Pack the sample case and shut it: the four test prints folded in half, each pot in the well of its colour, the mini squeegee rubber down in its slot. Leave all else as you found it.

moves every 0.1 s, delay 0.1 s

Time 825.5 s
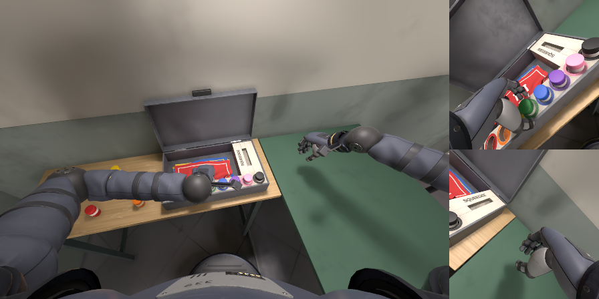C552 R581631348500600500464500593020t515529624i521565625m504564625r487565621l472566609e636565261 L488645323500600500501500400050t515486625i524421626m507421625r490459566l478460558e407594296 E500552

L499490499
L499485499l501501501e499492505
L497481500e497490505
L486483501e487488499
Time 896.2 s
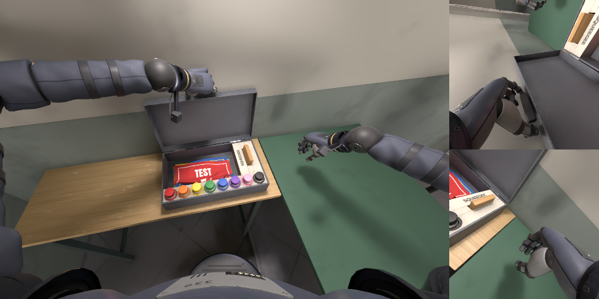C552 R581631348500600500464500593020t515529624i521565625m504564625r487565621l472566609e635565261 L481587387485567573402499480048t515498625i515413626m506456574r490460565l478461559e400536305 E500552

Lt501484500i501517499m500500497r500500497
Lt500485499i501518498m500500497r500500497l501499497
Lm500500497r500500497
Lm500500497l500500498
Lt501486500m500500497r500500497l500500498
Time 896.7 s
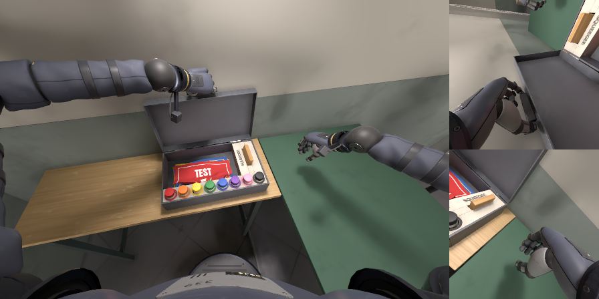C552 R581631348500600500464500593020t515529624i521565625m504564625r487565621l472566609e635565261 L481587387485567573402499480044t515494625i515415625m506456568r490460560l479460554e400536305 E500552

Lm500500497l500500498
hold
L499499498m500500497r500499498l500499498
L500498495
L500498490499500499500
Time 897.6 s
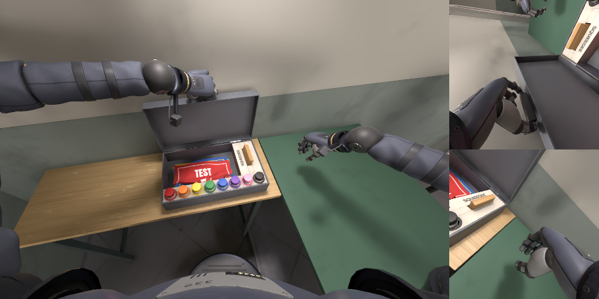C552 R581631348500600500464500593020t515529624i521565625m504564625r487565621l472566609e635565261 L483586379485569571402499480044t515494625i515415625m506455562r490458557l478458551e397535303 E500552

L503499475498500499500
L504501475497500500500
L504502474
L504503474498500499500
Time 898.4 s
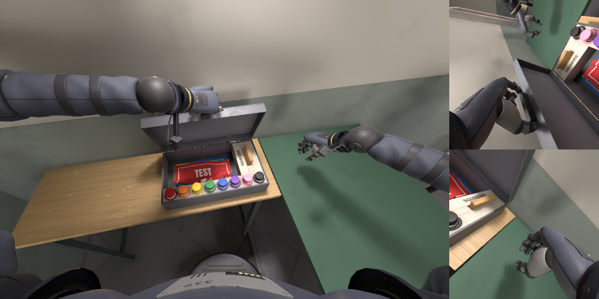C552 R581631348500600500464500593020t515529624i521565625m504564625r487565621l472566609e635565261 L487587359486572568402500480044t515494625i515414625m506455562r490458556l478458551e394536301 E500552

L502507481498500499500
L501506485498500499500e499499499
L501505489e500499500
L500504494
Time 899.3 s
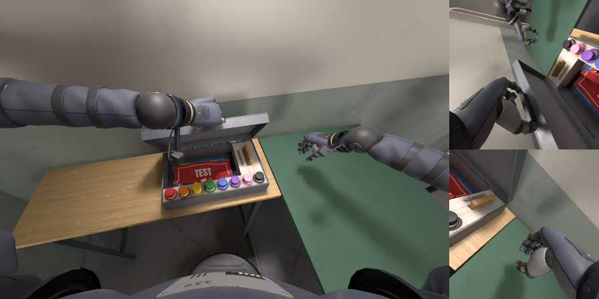C552 R581631348500600500464500593020t515529624i521565625m504564625r487565621l472566609e635565261 L488590350487575565402500480044t515494625i515414625m506455562r490458556l478458551e393537301 E500552

L501505490499500500500
L501507487498500500500
L501509484
L502511481498500499500
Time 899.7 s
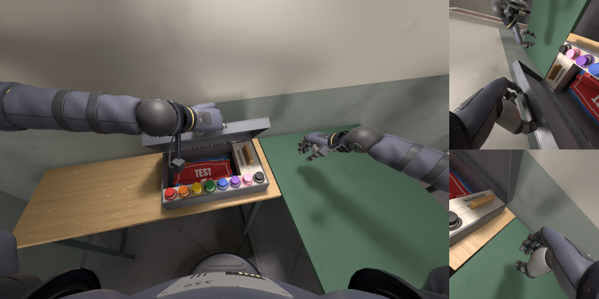C552 R581631348500600500464500593020t515529624i521565625m504564625r487565621l472566609e635565261 L490593344487576564402500480044t515494625i515414625m506455562r490458556l478458551e394539301 E500552

L502513480498500499500
L502514481498500500500
L502515481497500500500
L502516481
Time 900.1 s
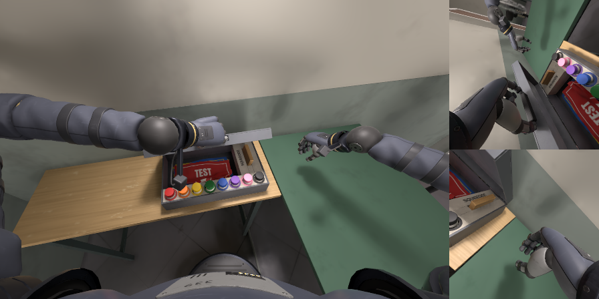C552 R581631348500600500464500593020t515529624i521565625m504564625r487565621l472566609e635565261 L491599336488578561402500481044t515494625i515414625m506455562r490458556l478458551e394544303 E500552

L502517482498500500500e503511504
L502517483498500500500e503511504
L501518484498500499500t500487499i502518499r500499500e504511503
L501519484497500499500e504513504
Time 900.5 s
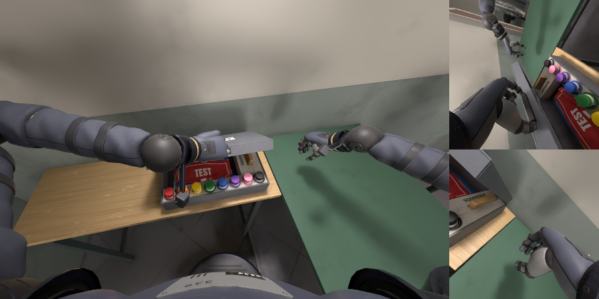C552 R581631348500600500464500593020t515529624i521565625m504564625r487565621l472566609e635565261 L493604329488579560402500481044t515494625i515414625m506455562r490458556l478458551e396547304 E500552

L501519485497500500500
L501520486498500500500
L501520487498500500500
L501521487498500500500
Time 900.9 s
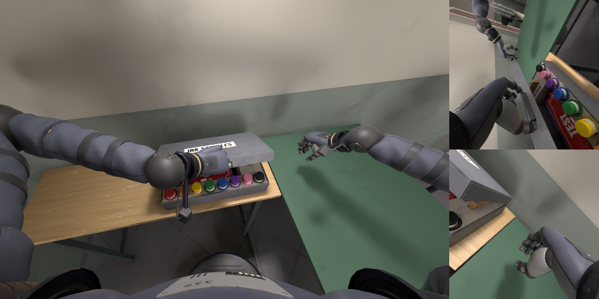C552 R581631348500600500464500593020t515529624i521565625m504564625r487565621l472566609e635565261 L494613323489581557402500481044t515493625i515414625m506455562r490457556l478458551e398554305 E500552

L500522488498500500500
L500522489497500500500
L500523490
L500523491498500500500
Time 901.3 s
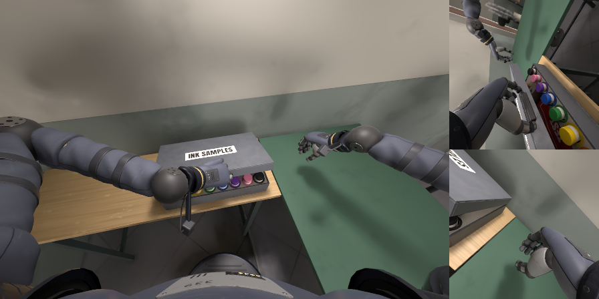C552 R581631348500600500464500593020t515529624i521565625m504564625r487565621l472566609e635565261 L495623317489583554402500481044t515493625i515414625m506455562r490457556l478458551e399564305 E500552

L500523492498500500500e503516498
L499523493498500500500e503513498
L499521494498500500500
L499518495498500500500
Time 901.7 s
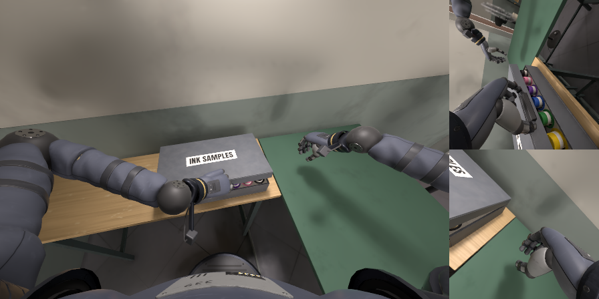C552 R581632348500600500464500593020t515529624i521565625m504564625r487565621l472566609e635565261 L495633314489585552402500480044t515493625i515413625m506455562r490457556l478458551e401570304 E500552

L499513497
L498509498499500500500
L498505499
hold
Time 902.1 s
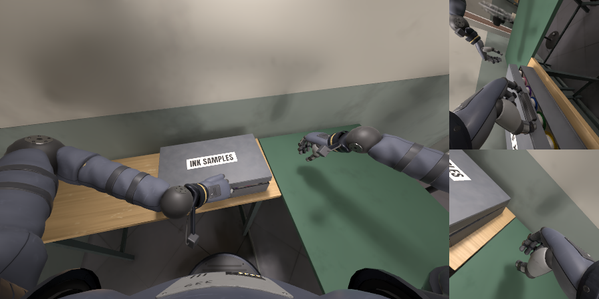C552 R581632348500600500464500593020t515529624i521565625m504564625r487565621l472566609e635565261 L496637313490585551402500480044t515493625i515413625m506455562r490457556l478458551e401573303 E500552

hold
hold
L498502499
L498503499
L498505499499500500500
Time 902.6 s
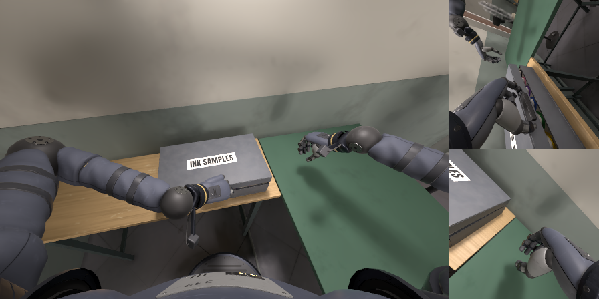C552 R581632348500600500464500593020t515529624i521565625m504564625r487565621l472566609e635565261 L495638313490585551402500480044t515493625i515413625m506455562r490457556l478458551e401574303 E500552

L498506499
L498507499
L499508498499500500500
L498508498
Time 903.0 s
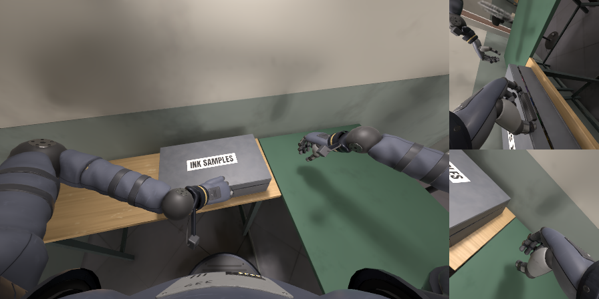C552 R581631348500600500464500593020t515529624i521565625m504564625r487565621l472566609e635565261 L496640313490586550402500480044t515493625i515413625m506455562r490457556l478458551e401575303 E500552

L498507499
L498506499
L498506499
Lt502488500i502519499
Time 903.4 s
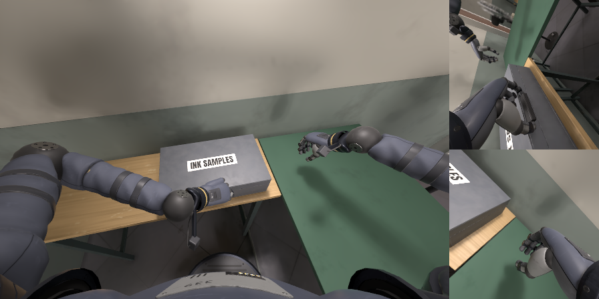C552 R581631348500600500464500593020t515529624i521565625m504564625r487565621l472566609e635565262 L496642313490586550402500480044t513493624i514413625m506455562r490457556l478458551e401577303 E500552

hold
hold
L498502500
L498501500
L498501500
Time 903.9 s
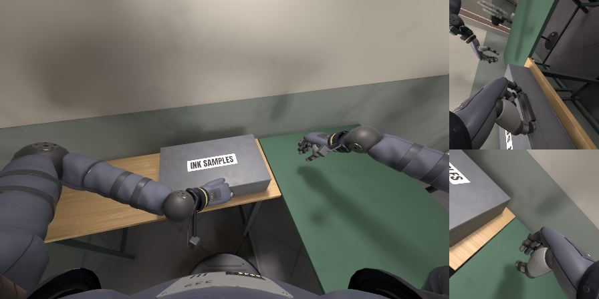C552 R581631348500600500464500593020t515529624i521565625m504564625r487565621l472566609e635565262 L496642312490586550402500480044t513493624i514413625m506455562r490457556l478458551e401577302 E500552

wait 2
Lt502494500i501510500
Lt499500500i500501500
Lt500502500i500499500
Lt500503500i500498500
Lt500504500i500497500
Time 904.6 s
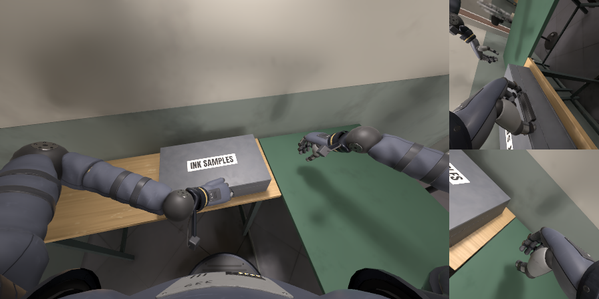C552 R581631348500600500464500593020t515529624i521565625m504564625r487565621l472566609e635565261 L496642312490586550402500480046t514494624i514411625m506455562r490457556l478458551e401577302 E500552

Lt500508500i500493500m500501503r500501502l500501501
Lt501511500i501491501m500501507r500500504l501503503
Li501490500m500502507r500501505l501502505
Li500496500m500501507r500501503l501501503
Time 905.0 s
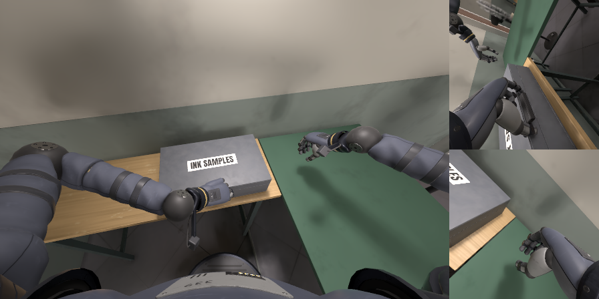C552 R581631348500600500464500593020t515529624i521565625m504564625r487565621l472566609e636565261 L495642312490586549402500480061t514505625i515401626m506457567r490457559l478460553e401577302 E500552

Li500499500m500500505r500503504l500500502
Lm500499504r500502504l500500502
hold
Lr500500502
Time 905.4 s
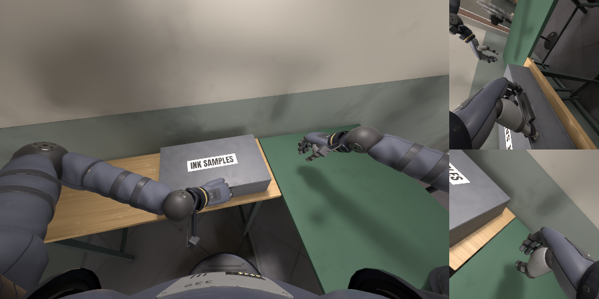C552 R581631348500600500464500593020t515529624i521565625m504564625r487565621l472566609e636565261 L496642312490586550402500480064t515507624i515399625m506457573r490460563l478461556e401577302 E500552

Lr500500502l500500502
hold
Rt500491500i500509500m500509500r500509500l500510500 L500497500499500500500t500505498i500495498
R500499500t500483500i500517500m500518500r500518500l499517500 L500493499498500499500l501500501e499491503
R501497500t500476500i500524500m500524500r500525500l499523500 L500488499496500499500
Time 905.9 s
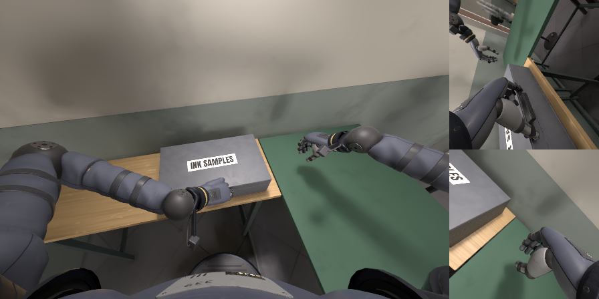C552 R581631348500600500464500593028t515525624i521569625m504569625r487569622l472571609e636565261 L496641312490587549402500480066t515509624i515399625m506456574r490460566l478461559e401576302 E500552

R502496500t500473500i500526500m500526500r500521501l500523496 L500483499494500499500
R503495500t500475499i500525499m500524500r500526500l501520493 L498478501493500499500
R503494500t500482498m500518499l502510495 L496473503493500498500
R504492500m500510499 L491472508492498498500
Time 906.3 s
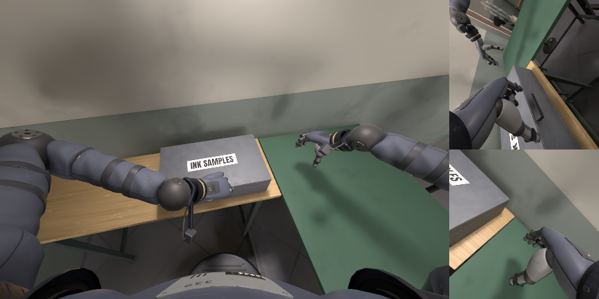C552 R582630348500600500464500593092t515494624i521602625m504600626r487600623l472598606e636565261 L495633312492591541402500480069t514512622i515399625m506456574r490460566l479461559e400569304 E500552

R504492499l499506497 L487474512490496497500
R505492499m500501500 L483475515490494497500
R505492499 L481476516490493497500e481468487
R506491499 L480476517490493497500
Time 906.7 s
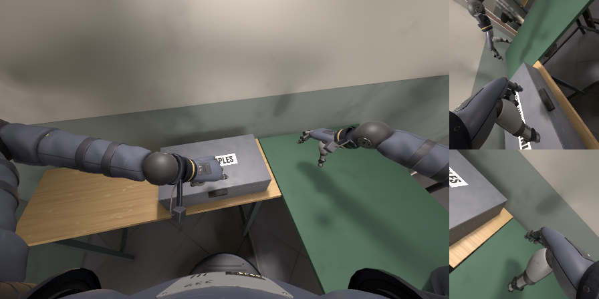C552 R584626348500600500464500593096t515488623i521605624m504607625r487607622l472604603e637563260 L489622317493596528403501474070t515512622i515399625m506456574r490460566l479461559e392556301 E500552

R506491499 L480476519490494497500
R506491499 L479476519491494497500
R506491499 L478476519490493497500
R505491499 L479477518490493497500
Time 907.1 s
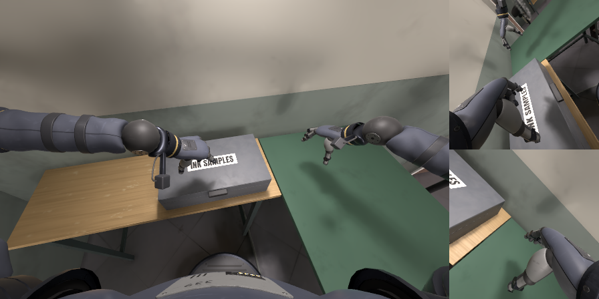C552 R587621347500600500464500593096t515488623i521605624m504607625r487607622l472605602e637561257 L479610325496599511407501463070t515512622i515399625m506456574r490460566l479461559e383542292 E500552

R505492499 L482479516492494497500
R504494499 L486484513494496498500
R503496500 L489488509495497499500
R502497500 L493492505497498499500
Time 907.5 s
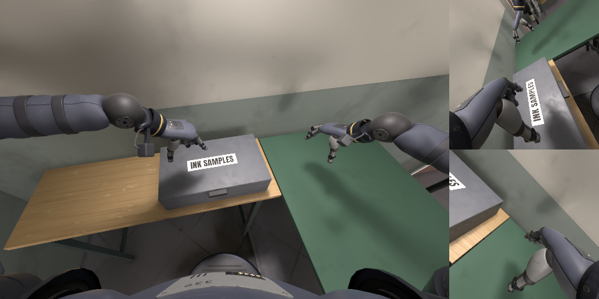C552 R589619347500600500464500593096t515488623i521605624m504607625r487607622l472605602e638560256 L473603331499600501410500457070t515512622i515399625m506456574r490460566l479461559e380539287 E500552

hold
L500500500
hold
hold
